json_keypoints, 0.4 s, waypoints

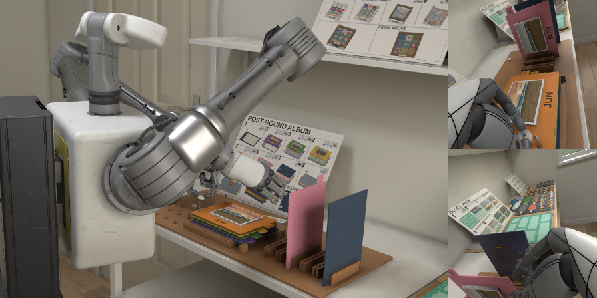R 478 42 229, 71 28 -64, 30 -95 -8, 12, tips 16 36 135, 25 65 135, 7 65 135, -12 66 131. L 425 371 106, -13 -17 -98, -80 60 0, 4, tips 17 -36 123, 19 -65 124, 7 -48 73, -11 -45 65. Base. Camera -233 -1168 697, 41 87 -26, 91 -42 3
{"right": {"points": [392.0, 8.1, 305.6, 472.8, 57.3, 230.1, 482.7, 26.5, 227.5], "thumb": [16.1, 36.1, 134.7], "index": [25.2, 64.7, 135.2], "middle": [6.6, 64.8, 135.0], "ring": [-11.7, 66.1, 130.9]}, "left": {"points": [440.6, 391.5, 222.8, 415.1, 378.5, 105.6, 434.4, 363.9, 105.5], "thumb": [17.2, -36.0, 122.5], "index": [18.7, -65.2, 124.1], "middle": [7.2, -47.8, 72.7], "ring": [-11.0, -44.6, 65.1]}, "base": [0.0, 0.0, 0.000]}

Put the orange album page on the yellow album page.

{"right": {"points": [406.1, 7.4, 301.8, 490.3, 46.4, 224.0, 499.7, 15.8, 225.5], "thumb": [15.9, 36.2, 134.6], "middle": [5.9, 64.8, 135.3]}, "left": {"points": [440.4, 392.4, 223.0, 416.7, 378.0, 105.8, 432.7, 366.0, 105.8], "thumb": [17.3, -40.1, 121.3], "index": [19.3, -61.2, 122.3], "middle": [7.2, -47.8, 72.9], "ring": [-11.0, -44.6, 65.2]}, "base": [-0.1, 0.0, 0.000]}
